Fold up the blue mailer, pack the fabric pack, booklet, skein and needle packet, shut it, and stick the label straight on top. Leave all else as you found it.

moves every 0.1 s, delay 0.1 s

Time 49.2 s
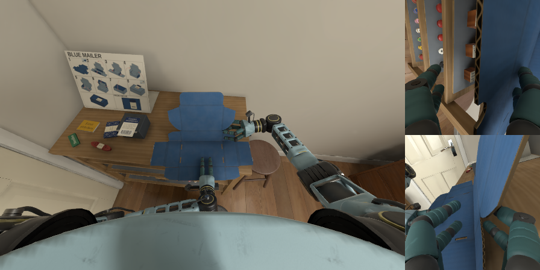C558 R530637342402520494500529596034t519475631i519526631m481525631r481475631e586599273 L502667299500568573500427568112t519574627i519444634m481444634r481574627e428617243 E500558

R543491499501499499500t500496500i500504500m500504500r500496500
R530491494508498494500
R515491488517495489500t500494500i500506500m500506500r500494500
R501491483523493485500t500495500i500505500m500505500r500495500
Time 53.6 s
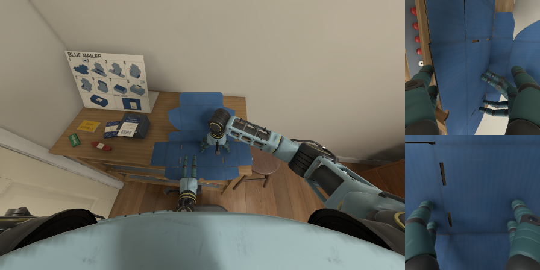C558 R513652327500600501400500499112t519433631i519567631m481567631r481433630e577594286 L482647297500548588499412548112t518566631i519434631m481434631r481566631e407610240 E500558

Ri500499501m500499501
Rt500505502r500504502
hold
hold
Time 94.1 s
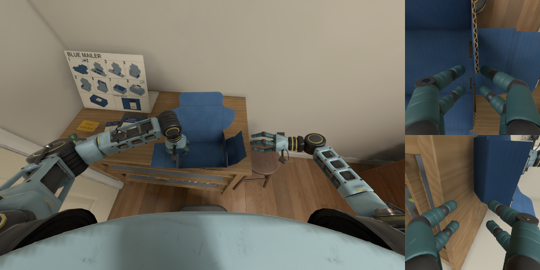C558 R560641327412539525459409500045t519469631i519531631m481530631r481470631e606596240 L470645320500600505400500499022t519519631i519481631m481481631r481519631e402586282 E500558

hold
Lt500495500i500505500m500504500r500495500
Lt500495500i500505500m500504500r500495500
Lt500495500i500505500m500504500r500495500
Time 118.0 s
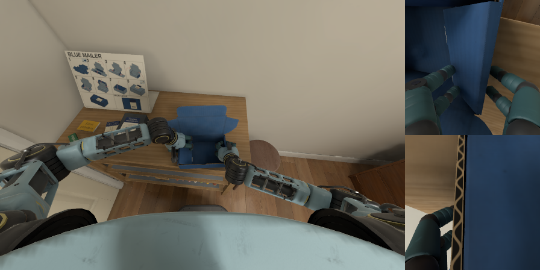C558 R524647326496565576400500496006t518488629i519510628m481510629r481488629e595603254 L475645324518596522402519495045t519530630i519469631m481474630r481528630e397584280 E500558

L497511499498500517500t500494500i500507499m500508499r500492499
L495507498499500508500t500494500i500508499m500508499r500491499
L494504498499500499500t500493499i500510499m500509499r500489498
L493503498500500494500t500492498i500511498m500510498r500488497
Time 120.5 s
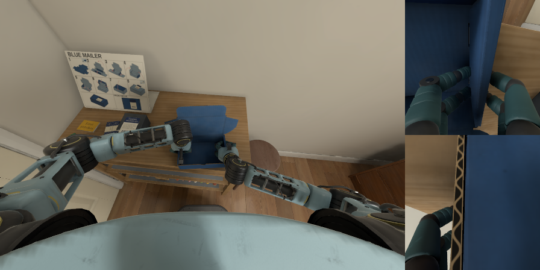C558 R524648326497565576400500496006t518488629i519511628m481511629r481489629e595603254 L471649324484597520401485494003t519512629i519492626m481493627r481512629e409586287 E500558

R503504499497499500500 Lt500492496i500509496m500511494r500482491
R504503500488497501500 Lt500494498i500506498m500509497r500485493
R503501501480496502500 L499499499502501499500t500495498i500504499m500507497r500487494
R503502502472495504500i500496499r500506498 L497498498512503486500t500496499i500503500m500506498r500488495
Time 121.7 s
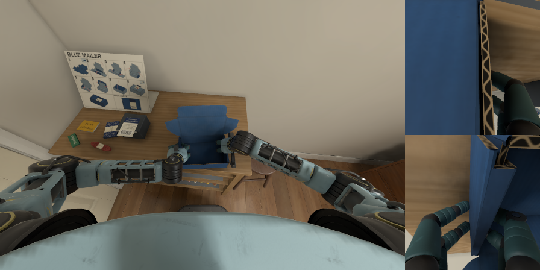C558 R524649326487591540401490491006t518489629i519512629m481511629r481490628e596598263 L471648323496569572400500495006t519512629i519489628m481489629r481511629e399592274 E500558

Ri500494497 L499505497511500501500m500507497
L500507498508500501500t500498499
Li500503499
Ri500495498 Lm500506497
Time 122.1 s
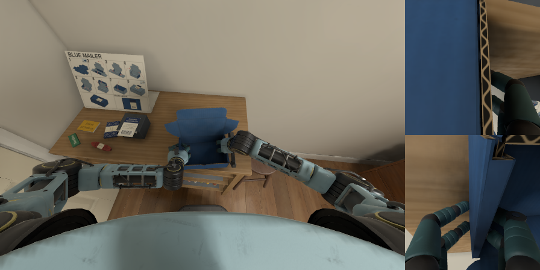C558 R524649326487591541401490491006t518489629i519511628m481511629r481490629e596598264 L471648323496563577400500495006t519512629i519489628m481489629r481511629e400594273 E500558

L499507499
hold
R500500500500500500500
hold
hold
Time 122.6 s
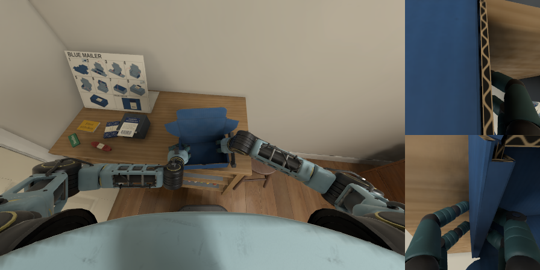C558 R524649326488591540401490491006t518489629i519511628m481511629r481489629e596598264 L471648323496564577400500495006t519512629i519489628m481489629r481511629e400593273 E500558

hold
R500500500
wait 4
Rt500501500i500497499m500497499r500502499 Lt500499500i500501500m500503499r500497499
Rt500501500i500499500m500499500r500499500 Lt500501500i500499500m500499500r500499500
Rt500498500i500502500m500502500r500498500 Lt500502500i500498500m500498500r500502500
Rt500496500i500504500m500504500r500496500 Lt500504500i500496500m500496500r500504500
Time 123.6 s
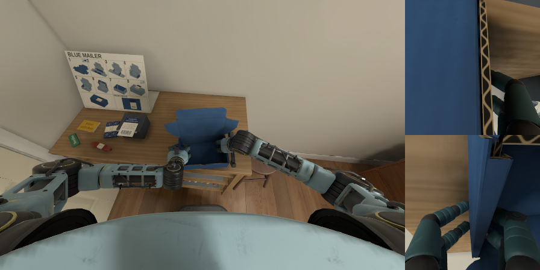C558 R524649326488591541401490491007t518488629i519512628m481512629r481488629e596598264 L471648323496564577400500495008t519513629i519488628m481488629r481512630e400593273 E500558

Rt500492501i500508501m500508501r500492501 Lt500507500i500493501m500492500r500508500
Rt500492501i500511502m500508501r500492501 Lt500507501i500492502m500492501r500509501
Rt500494502i500512503m500507502r500493502 Lt500506501i500493502m500493501
Rt500496501i500512502r500495501 Lt500504502i500495502
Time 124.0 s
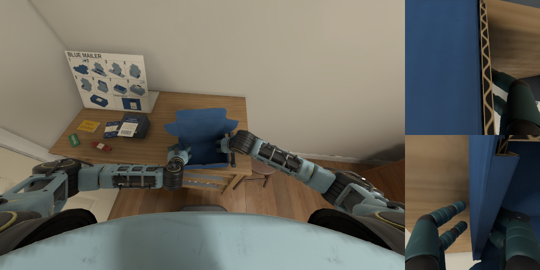C558 R524649326487591540401490491019t518481630i519517629m481518630r481482630e596598264 L471648322496563577400500495020t519519629i519483629m481482629r481519630e399593273 E500558

R500490497i500510502r500497501 L499497496506499501500t500502501m500497501
R501473493 L499478490504499501500i500498501
R502458484498501497500i500500501m500501500 L500465486495499500500i500498501
R500453473494503492500i500495500 L500462485479499499500
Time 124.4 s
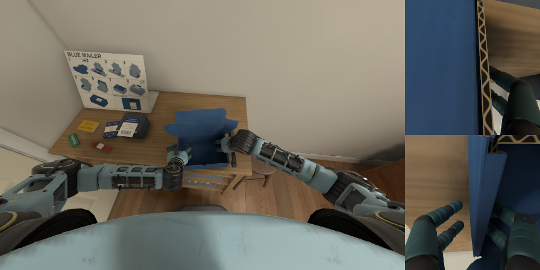C558 R525643324487591540401490491035t518478631i519529631m481522631r481478631e598596263 L471644320496563578400500495028t519523631i519478631m481478631r481522631e398592272 E500558

R511458467491505490500r500499500 L501469486466500498500i500499500
R530466470489506493500 L501474487458500498500
R550477475488506497500i500498500 L489474488461502498500
R562490477489506499500 L467473489470504500500
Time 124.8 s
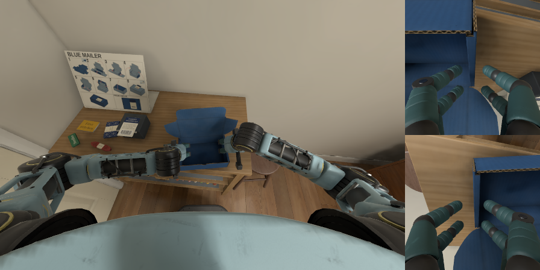C558 R531629314497595531400498497031t518477631i519524631m481523631r481477631e602592264 L471634315497588547400499494029t519523631i519477631m481478631r481522631e397587277 E500558

R566499477490506499500 L445479490480506500500
R567503476490506499500 L430489490486507500500
R566502476490506499500 L424497490489507500500
R566501476491506499500 L422499491489507501500
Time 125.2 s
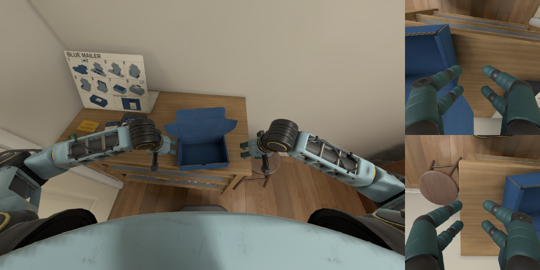C558 R554629306499598519400498504030t518477631i519523631m481523631r481477631e619574250 L451627311499597524400499501029t519523631i519477631m481478631r481522631e380573265 E500558

R565499475492505499500 L423499491490506501500
R564499473493504499500 L424499491490506500500
R563497470495503500500 L438499492492504500500
R562496467e483408475 L463499495m500499500
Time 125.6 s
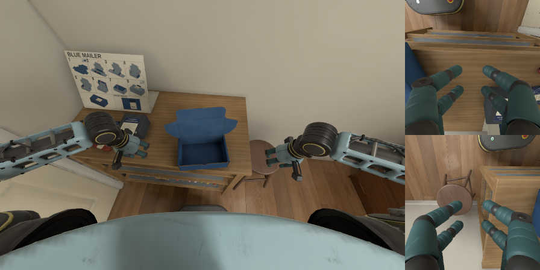C558 R574629298500599511400499509030t518477631i519523631m481523631r481477631e624547242 L428628309500599513400499509029t519523631i519477631m481478631r481522631e371559251 E500558

R551495472e481435479
R531496483 L497500499
hold
hold
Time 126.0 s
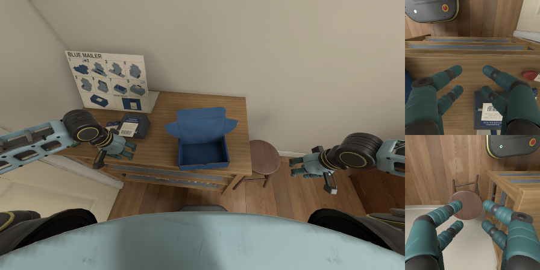C558 R592628289500600509401499511030t518477631i519523631m481523631r481477631e619521235 L418628308501600509401500511029t519523631i519477631m481477631r481522631e370554247 E500558

hold
hold
L500500499500501500500
hold
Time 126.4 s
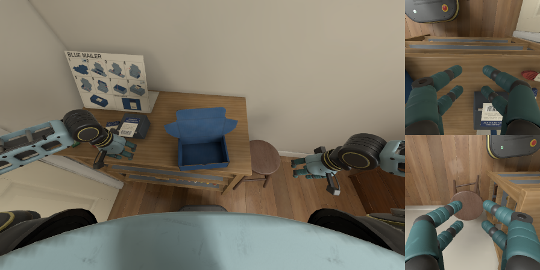C558 R592628288500600509401499511030t518477631i519523631m481523631r481477631e619521235 L418628308500600509401499511029t519523631i519477631m481477631r481522631e370554246 E500558

R500500498
hold
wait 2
B501501500
B504507497
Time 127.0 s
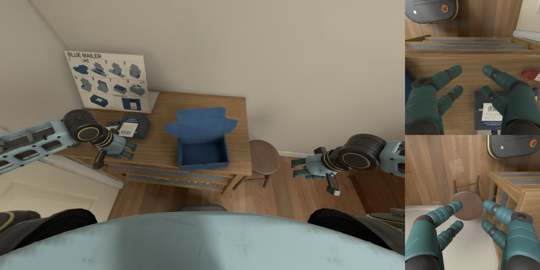C558 R592628288500600509401499511030t518477631i519523631m481523631r481477631e619521235 L418628308500600509401499511029t519523631i519477631m481477631r481522631e370554246 E500558

B511519491
B519532484
B526542480
B529548477
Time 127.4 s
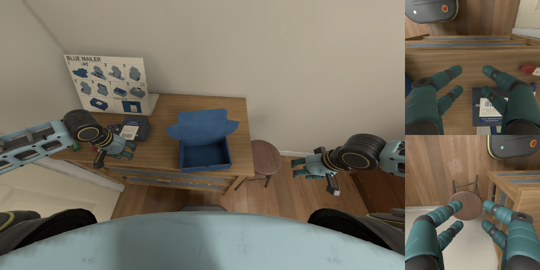C558 R591629289500600509401499511030t518477631i519523631m481523631r481477631e616521236 L417627308500600509401499511029t519523631i519477631m481477631r481522631e368554248 E500558

B529549477
B527545479
B522537483
B515525488
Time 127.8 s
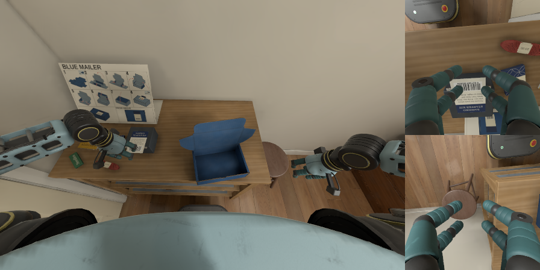C558 R593628288501600508401500511030t518477631i519523631m481523631r481477631e620521234 L419628308501600509401500511029t519523631i519477631m481477631r481522631e371554246 E500558

B507512494
hold
hold
hold
